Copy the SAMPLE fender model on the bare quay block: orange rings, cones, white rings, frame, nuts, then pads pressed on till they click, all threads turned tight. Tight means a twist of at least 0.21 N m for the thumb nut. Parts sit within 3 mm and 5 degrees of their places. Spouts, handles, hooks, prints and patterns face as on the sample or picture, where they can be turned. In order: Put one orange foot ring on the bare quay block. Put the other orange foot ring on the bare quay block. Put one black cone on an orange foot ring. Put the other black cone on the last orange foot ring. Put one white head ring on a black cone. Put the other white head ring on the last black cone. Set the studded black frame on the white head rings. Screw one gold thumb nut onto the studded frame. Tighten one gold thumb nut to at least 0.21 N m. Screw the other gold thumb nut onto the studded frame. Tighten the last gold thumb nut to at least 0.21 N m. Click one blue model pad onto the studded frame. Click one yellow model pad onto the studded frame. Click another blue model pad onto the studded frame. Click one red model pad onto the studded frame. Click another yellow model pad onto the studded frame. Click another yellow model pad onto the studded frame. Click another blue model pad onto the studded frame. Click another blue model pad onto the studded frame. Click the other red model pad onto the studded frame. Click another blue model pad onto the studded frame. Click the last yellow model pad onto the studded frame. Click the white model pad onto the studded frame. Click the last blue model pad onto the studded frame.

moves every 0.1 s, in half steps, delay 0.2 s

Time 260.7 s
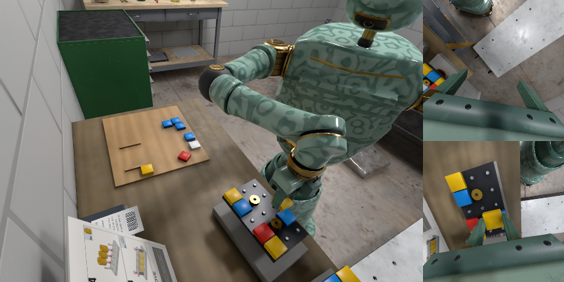C541 R556617322499600503585499553037e511569379 L652595287500600499592500460110e707566327

R547528445
R528532465496498500500
R512530483
R500518496
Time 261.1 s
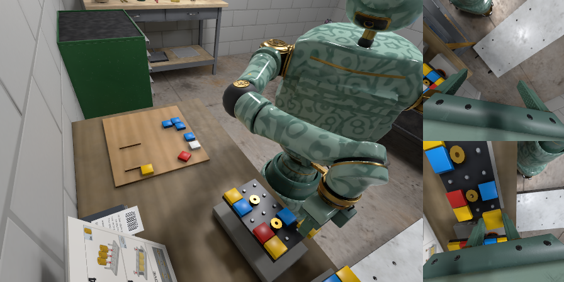C541 R565622312500600500583500556037e525573371 L652595287500600500592500460110e707566327

hold
hold
R500500500
hold
hold
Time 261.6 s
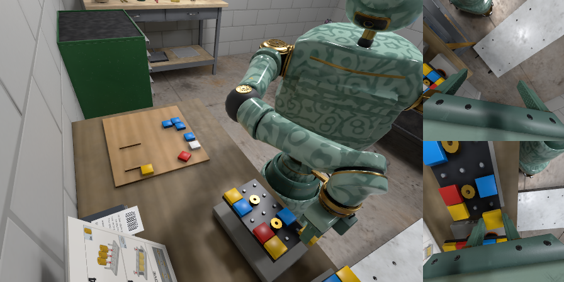C541 R565624312500600500583500556037e525575371 L652595287500600500592500460110e707566327

hold
hold
R500498502
hold
R500496502
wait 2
R500500502
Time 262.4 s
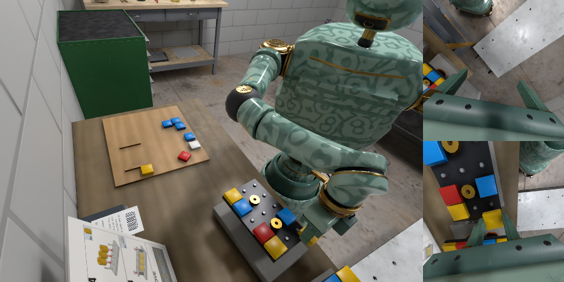C541 R565624312500600500583500556037e525575371 L652595287500600500592500460110e707566327

R500500504
R492502515500502500500
R485506526
R483512526
R488516521500502500500
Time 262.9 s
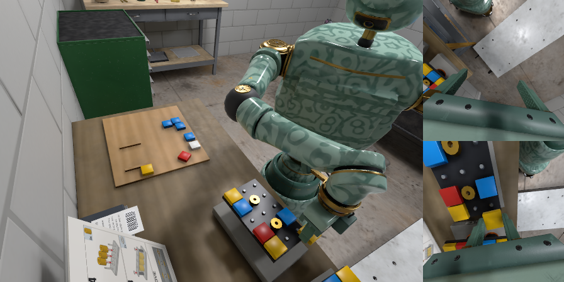C541 R564624314500600499584501555037e521575373 L652595287500600500592500460110e707566327

R495516511
R500516504
R500518502
R500518502
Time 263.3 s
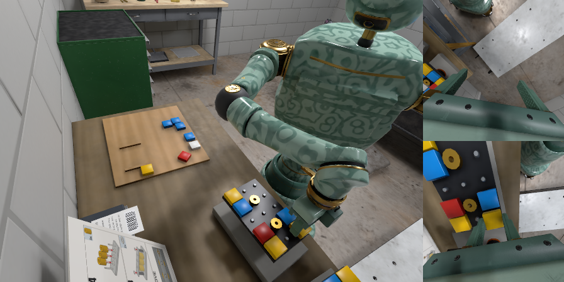C541 R562628318500600499584501554037e519578375 L652595287500600500592500460110e707566327

R500514500500500500500
hold
hold
R500512500
